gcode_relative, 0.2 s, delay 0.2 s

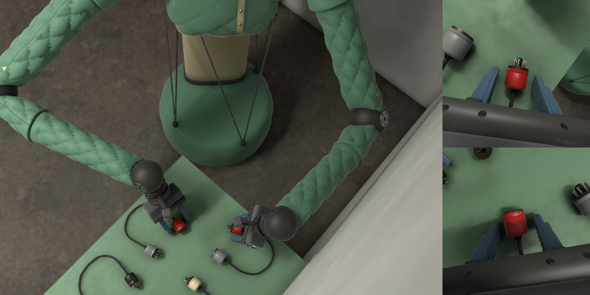R 716 -162 16, 44 33 -84, 60 -80 0, 54. L 740 15 18, -16 -47 -87, -95 31 0, 54. Camera 1066 -88 1502, -37 4 -93, 5 100 2

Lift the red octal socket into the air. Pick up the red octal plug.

T1 G91 G1 X0.0 Y0.2 Z-0.6 A-0.4 B0.1 C0.0 S0.0
T2 G91 G1 X0.0 Y0.0 Z0.0 A0.0 B0.0 C0.0 S11.5
